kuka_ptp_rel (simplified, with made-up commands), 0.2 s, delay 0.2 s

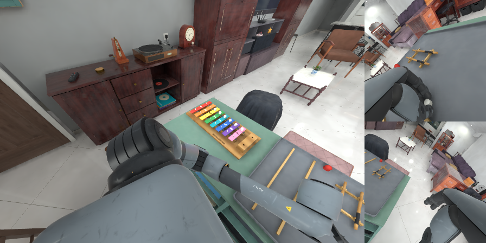R joints -31 69 75 126 94 -99 12, 336 -502 365, 0 0 -100, 100 0 0, 96, tips 17 -13 122, 29 106 123, 6 107 125, -18 107 121. L joints 31 14 -54 101 5 -82 52, 531 -66 23, 0 0 -100, -97 24 0, 10, tips 17 -33 123, 25 -60 125, 6 -58 125, -13 -40 67. Torso joints 599. Base. Head 62 46. Camera 88 71 575, 33 61 -72, 88 -47 0

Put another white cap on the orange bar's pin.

L: PTP_REL {A1 0.48, A2 -0.16, A3 0.56, A4 0.79, A5 0.43, A6 -1.24, A7 -0.36}
L: GRIP(0.0)
L: SET_thumb({thumb_x 0.8, thumb_y -3.2, thumb_z -2.8})
L: SET_index({index_x 0.8, index_y -1.1, index_z -1.3})
L: SET_middle({middle_x 0.0, middle_y -2.0, middle_z -1.5})
